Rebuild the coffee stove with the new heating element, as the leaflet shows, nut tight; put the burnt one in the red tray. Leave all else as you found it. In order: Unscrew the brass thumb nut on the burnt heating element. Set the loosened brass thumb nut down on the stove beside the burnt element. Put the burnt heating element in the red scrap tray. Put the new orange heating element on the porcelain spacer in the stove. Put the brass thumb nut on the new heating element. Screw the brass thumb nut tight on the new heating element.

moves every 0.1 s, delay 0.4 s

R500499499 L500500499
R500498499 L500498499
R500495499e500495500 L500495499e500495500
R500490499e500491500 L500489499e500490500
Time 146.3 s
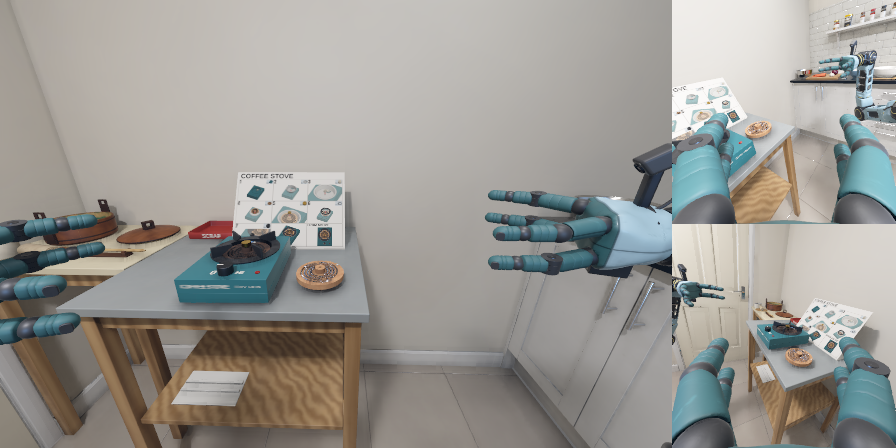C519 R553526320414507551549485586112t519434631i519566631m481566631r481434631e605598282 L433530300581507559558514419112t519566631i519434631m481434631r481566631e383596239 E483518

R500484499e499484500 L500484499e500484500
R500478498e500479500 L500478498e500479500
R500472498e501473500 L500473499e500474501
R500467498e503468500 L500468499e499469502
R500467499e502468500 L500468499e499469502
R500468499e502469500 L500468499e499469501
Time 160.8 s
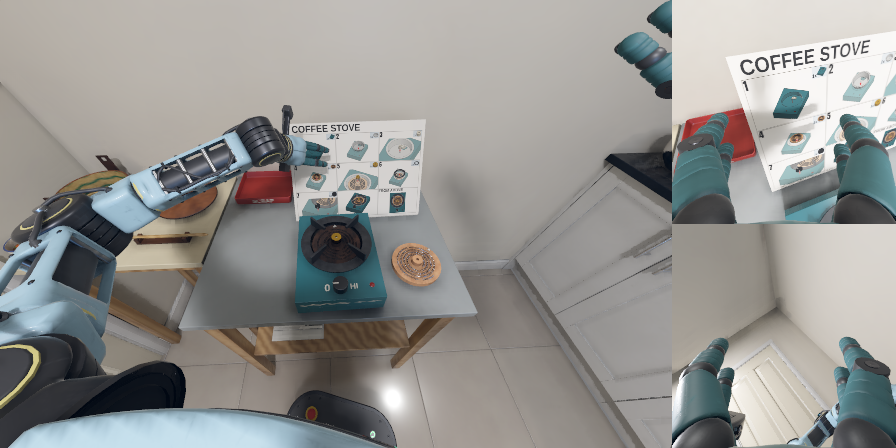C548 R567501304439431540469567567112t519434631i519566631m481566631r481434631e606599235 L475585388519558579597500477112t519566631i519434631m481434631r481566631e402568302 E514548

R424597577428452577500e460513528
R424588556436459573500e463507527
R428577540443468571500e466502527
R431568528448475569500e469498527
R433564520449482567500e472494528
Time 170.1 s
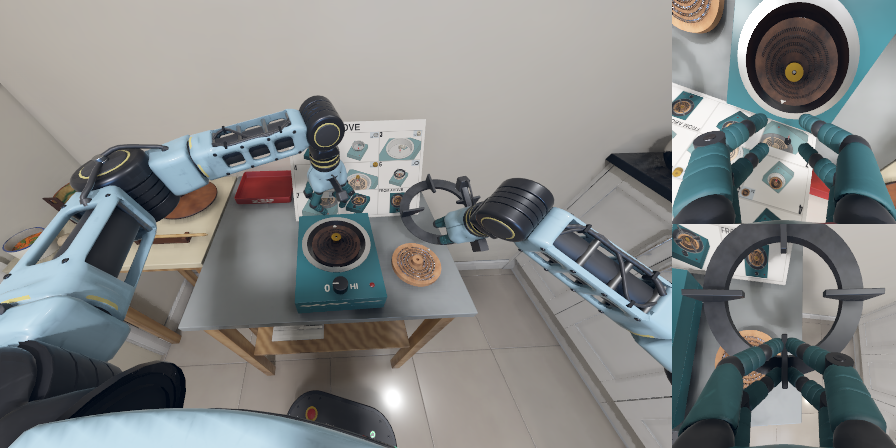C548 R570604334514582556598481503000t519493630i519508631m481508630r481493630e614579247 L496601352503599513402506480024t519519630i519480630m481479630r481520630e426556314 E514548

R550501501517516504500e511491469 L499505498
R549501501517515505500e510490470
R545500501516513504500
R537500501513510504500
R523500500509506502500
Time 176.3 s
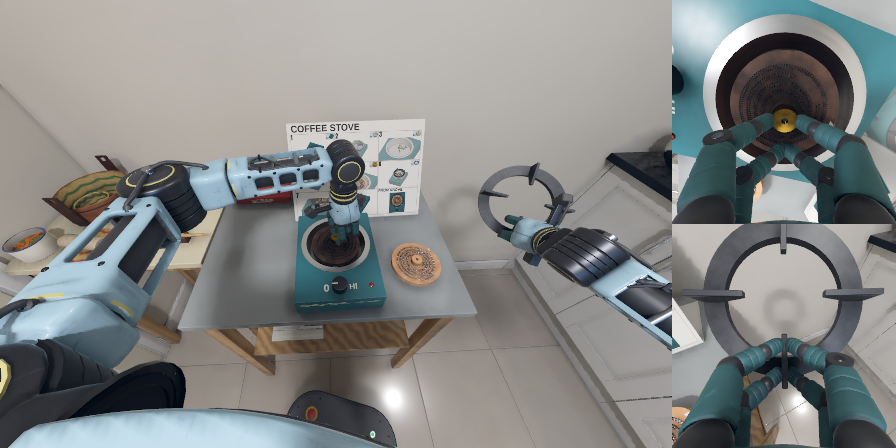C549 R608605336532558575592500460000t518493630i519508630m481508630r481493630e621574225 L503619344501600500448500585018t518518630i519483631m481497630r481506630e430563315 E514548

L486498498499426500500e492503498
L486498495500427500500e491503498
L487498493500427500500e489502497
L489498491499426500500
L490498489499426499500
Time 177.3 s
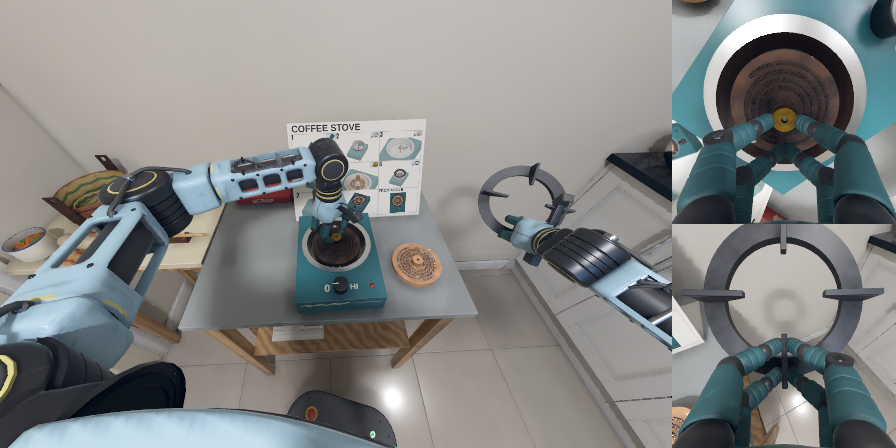C549 R608605336532558575592500460000t518493630i519508630m481508630r481493630e622574224 L494619344501600501451501413018t518517629i519484631m481497630r481506630e423565313 E514548

L506499488500426499500
L508499490500426499500
L510499492500426499500
L511498494500426499500t501478490i499536477e510505502
L511498497500430499500i499536477e510503502
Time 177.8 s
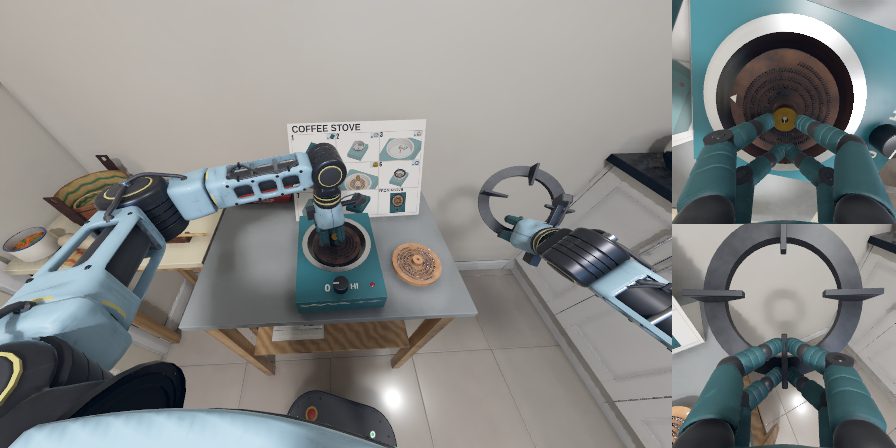C548 R608605336532558575592500460000t518493630i519508630m481508630r481493630e622574225 L494619339500600501550500414017t518517629i519484631m481497630r481506630e422566313 E514548

L508499499500449499500i499536477
Li499536477
Li499536477
Li498536477
Li498536477
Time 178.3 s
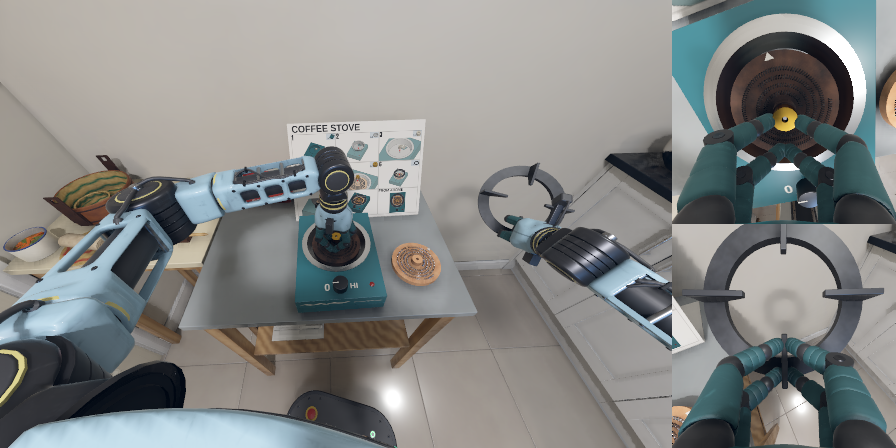C548 R608605337532558575592500460000t518493630i519508630m481508630r481493630e622574226 L498619337500600500600500493017t518517629i519484630m481497630r481506630e425569313 E514548

Li498536477
L499499502500502500500t500489496i499520491m500519489r500482490
L498499502500505500500t500501500i500501500m500499500r500499500
Rt500529481i500456454m500457459 L496499502500520500500t500502500i500498500m500498500r500502500
L492499502501542500500t500504500i500496500m500496500r500504500
L490499504501562500500t500508501i500493500m500488500r500513500
L488499505501574500500t500509501i500493499m500483500r500514500
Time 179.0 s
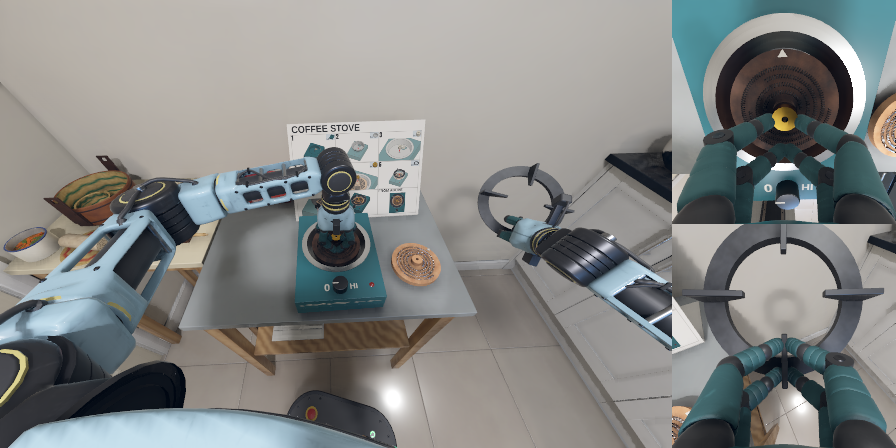C548 R608606337532558575592500460000t518493630i519508630m481508630r481493630e622574226 L499619337500600500600500501018t518518629i519483631m481496631r481507630e425569313 E514548

L489499506500577500500t500504501i500497500r500512500e494492500
L491499508500578500500t501498500m500491500r500507500
L494499510500578500500
L496499511500579500500t500497500m500498500
L499499511500579500500
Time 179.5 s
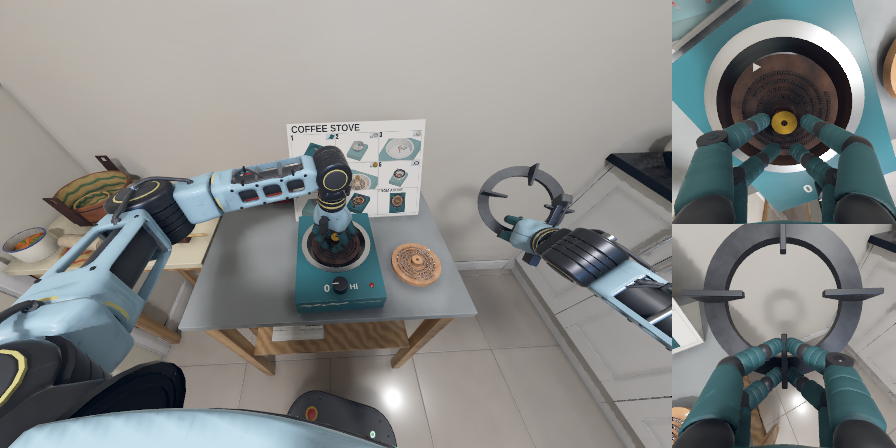C548 R608606336532558575592500460000t518493630i519508630m481508630r481493630e621574225 L496619338500600501578500437036t518527631i519475631m481482631r481519631e422567312 E514548

L501499511501579500500e507494503
L504499510501578500500e508493503
L506499509501578500500e512495504
L508499507501578500500e513496504
L510500504501578500500e514496504
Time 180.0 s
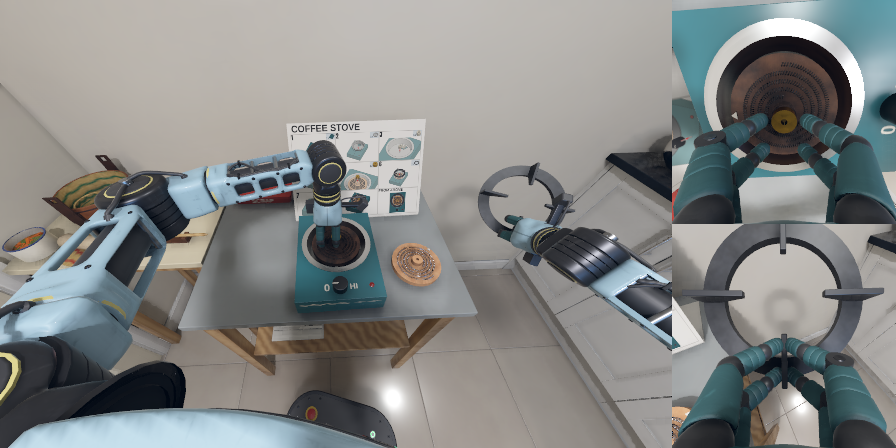C548 R608605336532558575592500460000t518493630i519508630m481508630r481493630e622574225 L494618343501600500478500403032t518524631i519476631m481476631r481524631e423565313 E514548

L511500502501578500500
L511499499501579500500
L511499496501579500500
L510499494501579500500
L509499491501578500500e508496502
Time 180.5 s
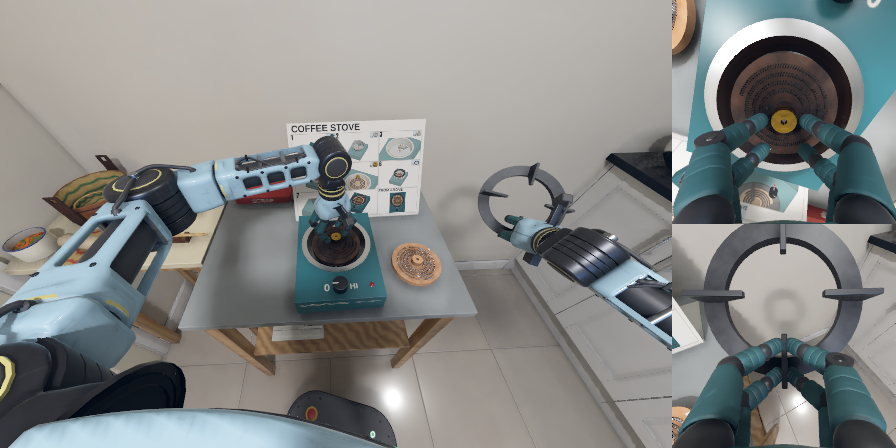C548 R608605336532558575592500460000t518493630i519508630m481508630r481493630e622574225 L497618346501600500403501477032t518524631i519476631m481476631r481524631e427563314 E514548

L507499490500578500500
L504499488500578500500
L501500487501578501500
L499500486501578500500
L496500487501578500500e496495500
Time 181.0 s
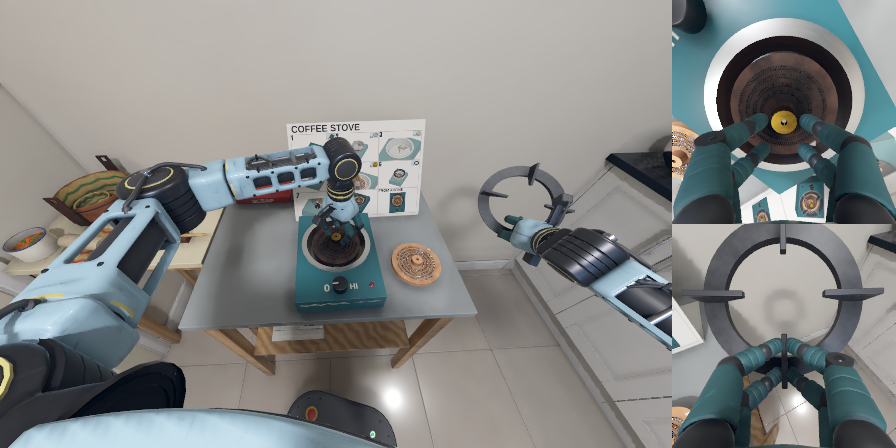C548 R608605336532558575592500460000t518493630i519508630m481508630r481493630e621574225 L502618344501600500437500577032t518524631i519476631m481476631r481524631e430562315 E514548

L494499488500578500500
L491499489500579500500
L492499491500565500500
L494500495500541500500
L496499497500519500500
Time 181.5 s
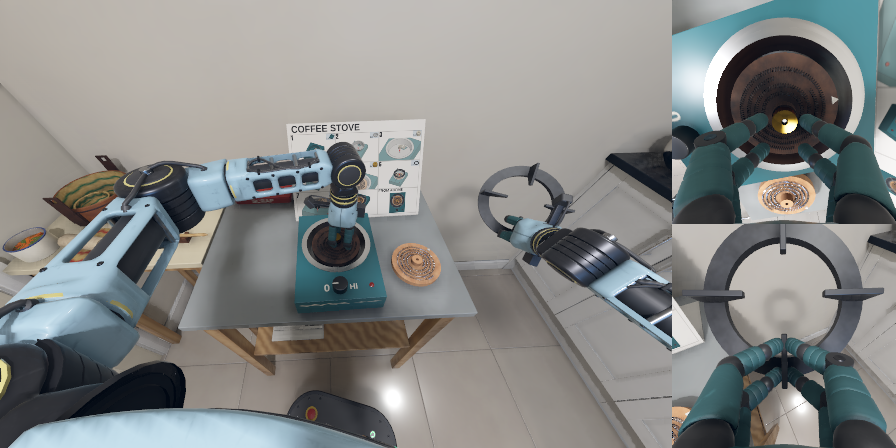C548 R608605336532558575592500460000t518493630i519508630m481508630r481493630e622574225 L503618340501600500541499591032t518524631i519476631m481476631r481524631e429561315 E514548

hold
hold
hold
L499500500501498500500t500496500i500505500m500505500r500496500
L500501500501496500500
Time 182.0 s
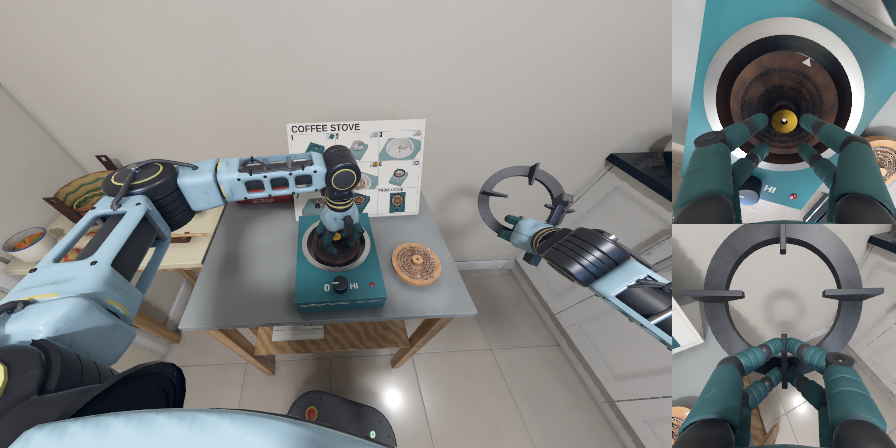C548 R608605336532558575592500460000t518493630i519508630m481508630r481493630e622574225 L501618337501600500590499543032t518524631i519476631m481476631r481524631e427561314 E514548

L501501500500492500500t500496500i500505500m500505500r500496500
L501500500500485500500t500496500i500505500m500505500r500496500
L503499503500466500500t500496500r500496500
L505499505500446500500t500492497i500514495m500513495r500488496e510500502
L505499508500431500500t500483493i500527487m500526487r500475488e511501502
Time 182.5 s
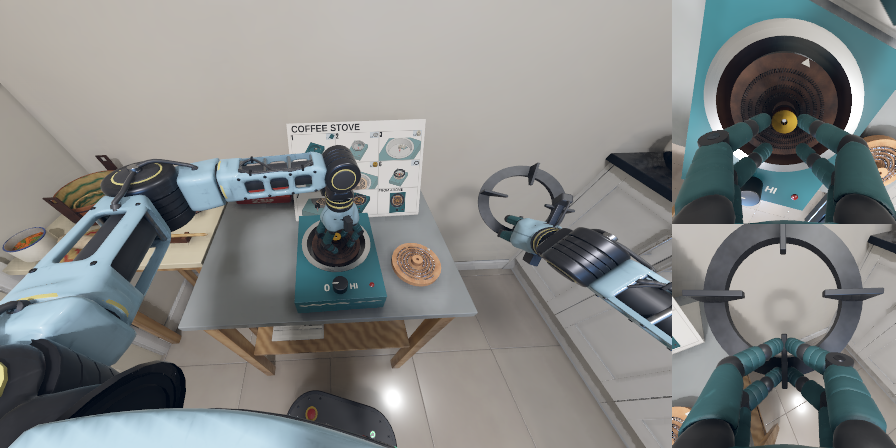C548 R608605336532558575592500460000t518493630i519508630m481508630r481493630e622574225 L501618337500600501589499546024t518520631i519480631m481480631r481520631e427561314 E514548

L504499510500425500500t500478488i500535479m500531480r500469481e511501502
L502499511500424499500t500480490i500533481m500520487r500479487e507502501
L499499511500423499500t501480491i500532483m500518490r500482490e505500501
L497498511501423500500e503501500
L494498510500423500500e501501500
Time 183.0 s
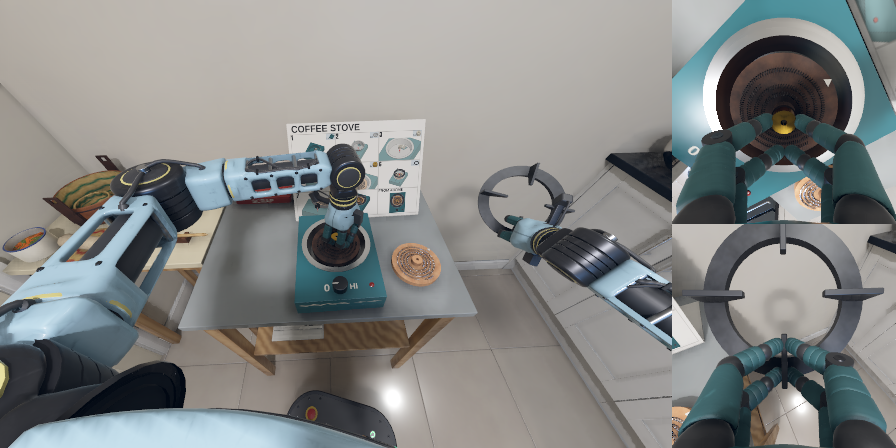C548 R608605336532558575592500460000t518493630i519508630m481508630r481493630e621574225 L503619340500600500536500593018t518517630i519482631m481496626r481506626e430562315 E514548

L492498509500423500500t500481492m500517490
L490498507500423500500i500531484r500483490
L488499505500423500500t500482493i500530485m500516491r500484491
L487499502500423500500i500529486m500515492r500485492
L487499500500423500500t500482493i500528486m500514492e491502498
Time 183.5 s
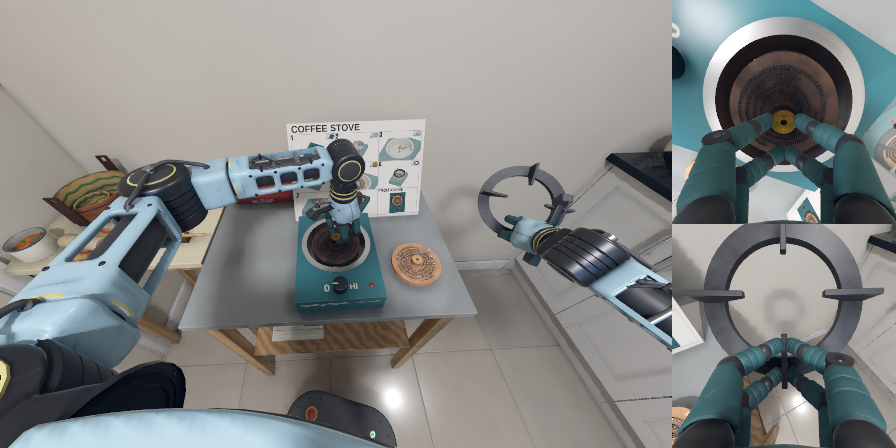C548 R608605336532558575592500460000t518493630i519508630m481508630r481493630e621574225 L502619345500600500434500575018t519517630i519483631m481496626r481506627e431562315 E514548

L487499497500423500500t500483493i500527487m500513492r500486493e491502498
Ri500456453 L487499494500423500500t500484494i500526488m500512494r500487494e491502498
L489499492500423500500t500485494i500525489m500511494r500488494e489502497
L491499490500423500500t500485495i500524490m500510495r500489495
L493499489500423500500t500486495i500523490m500509495r500490495
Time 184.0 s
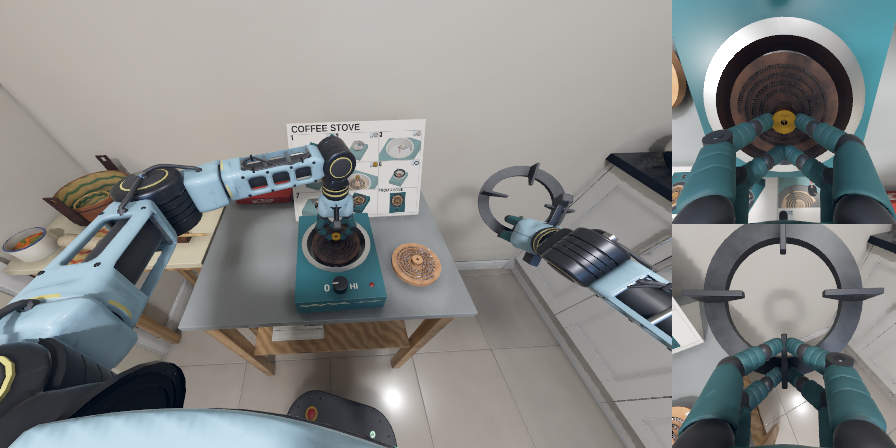C548 R608605336532558575592500460000t518493630i519508630m481508630r481493630e622574225 L498618346500600500403500476018t519517630i519483631m481496627r481507627e427563314 E514548

R499498499 L495499488500423499500i501522490r500491495
L498499487500423499500t500487495i501521491m500507496r500492496e495504498
L500499487500423499500t500488496i501519492m500506497r500493497e498503499
L503499488500423500500i501519492r500494497e502503500
L506499489500423500500t500489496m500505497e504505500
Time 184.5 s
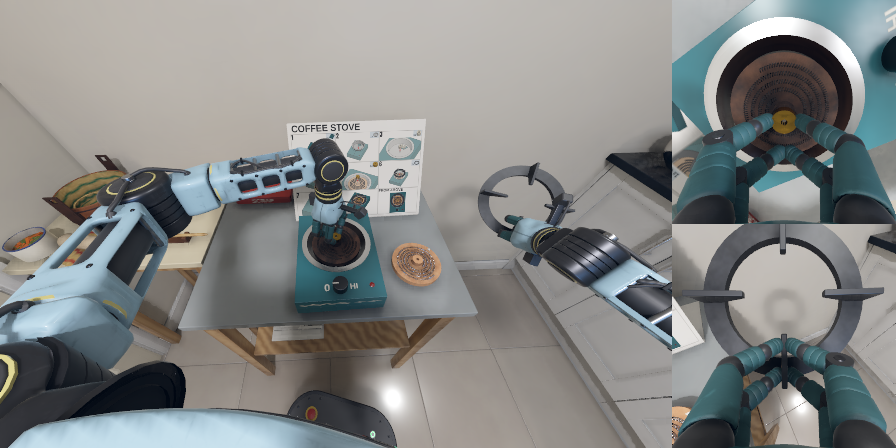C548 R608605336532558575592500460000t518493630i519508630m481508630r481493630e622574225 L494618343500600501477501403018t519517630i519483631m481495627r481507627e423565313 E514548

L508499490500423500500i501518493e507506501
L509499492500423499500m500505498r500495498e508506501
L510499495500427499500i501518493e508506501
L507499497500447499500i501518492r500494497
hold
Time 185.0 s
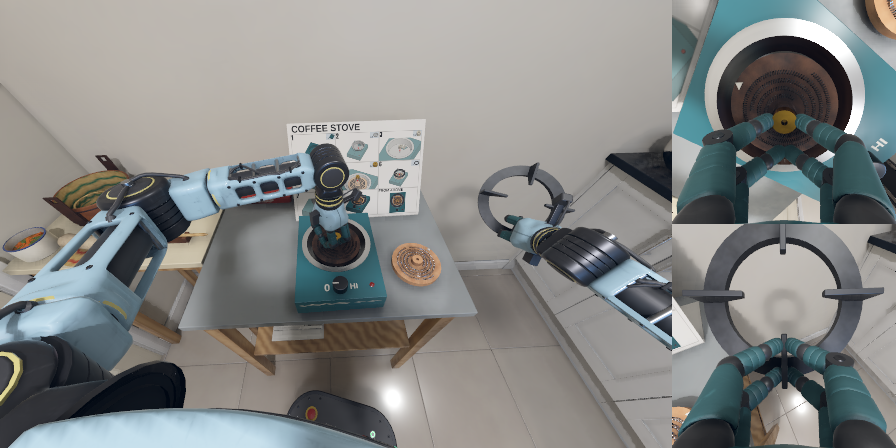C548 R608605336532558575592500460000t518493630i519508630m481508630r481493630e622574225 L496618338500600501576501435019t519518630i519483631m481495627r481507627e423567313 E514548

L501499499500489500500
Lt500489497i501518493r500495498
L499499499
hold
L497500499500513500500t500495498i501509497m500502499r500497499
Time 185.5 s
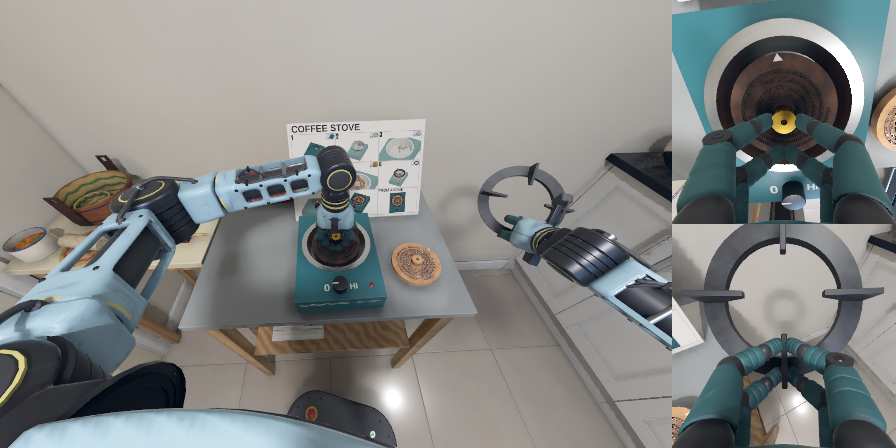C548 R608605336532558575592500460000t518493630i519508630m481508630r481493630e622574225 L498618337500600500600500497019t518517630i519483631m481495627r481507627e425568313 E514548

L493500500500535500500t500500499i500501500m500499500r500499500
Rt501529482 L490500502500555500500t500502500i500498500m500498500r500502500
L489499504500567500500t500504500i500496500m500496500r500504500e492494499
L490499506500572500500t500506500i500494499m500489501r500510501e495493500
L491499507500573500500t500507500i500494499m500487502r500512502e495492500
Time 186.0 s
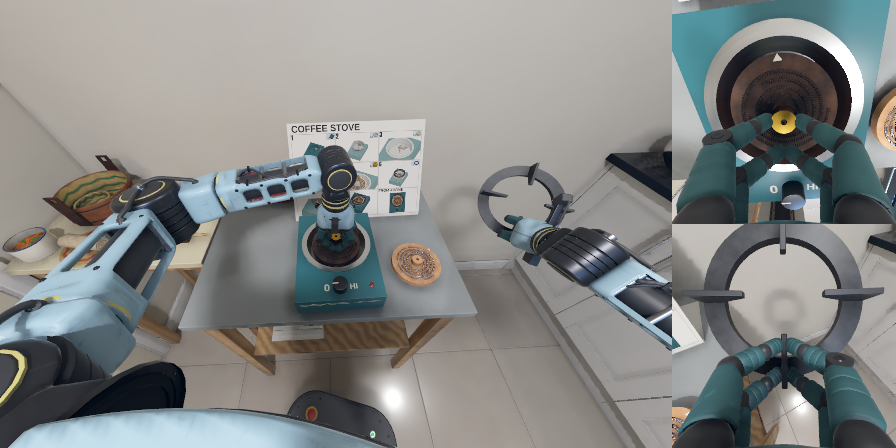C548 R608605336532558575592500460000t518493630i519508630m481508630r481493630e621574225 L498618337500600500599500485020t518518631i519482631m481494628r481508628e425568313 E514548

L493499509500573500500t500503501i500498500m500488503r500511503
L495500510500573500500t500500501m500492502r500508502
L497499510500573500500t500498500
L499499510500573500500m500497501
L502499510500573500500e508495503
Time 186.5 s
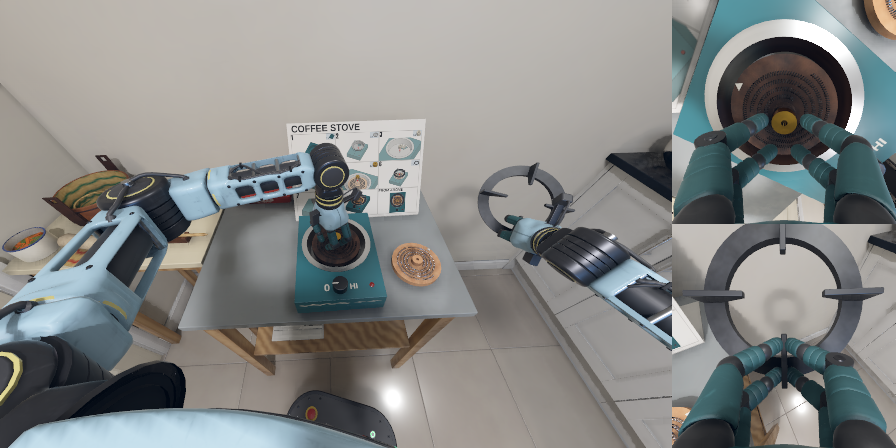C548 R608605336532558575592500460000t519493631i519508630m481508630r481493630e622574225 L494618340500600500542500409034t518526631i519475631m481482629r481519630e422566313 E514548

L504500509501573500500e508493503
L507500508501573500500m500499500
L508499506501573500500
L509499504500573500500
L510499502500573500500
